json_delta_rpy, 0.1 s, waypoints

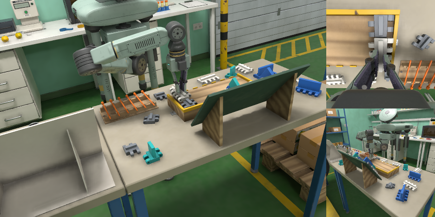R 560 103 938, 1 0 -100, 0 -100 0, 11. Base. Camera 1515 -328 1462, -81 29 -51, 39 91 -10

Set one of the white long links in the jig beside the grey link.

{"arm": {"position": {"x": 0.0, "y": 0.0, "z": -8.0}, "rotation": {"roll": -0.3, "pitch": 0.3, "yaw": 0.0}, "grip": 0.00}, "base": {"forward": 0.0, "left": -0.2, "turn_left": 0.0}}
